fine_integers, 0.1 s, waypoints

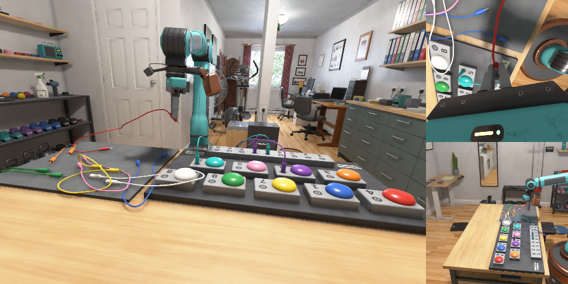R 517 128 171, 3 -4 -100, -73 -68 1, 11. Base. Camera 1115 511 289, -89 -35 -29, -38 92 3
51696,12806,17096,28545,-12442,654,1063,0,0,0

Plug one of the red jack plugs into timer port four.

50131,21891,18096,28144,-10987,3653,0,-3,-12,0
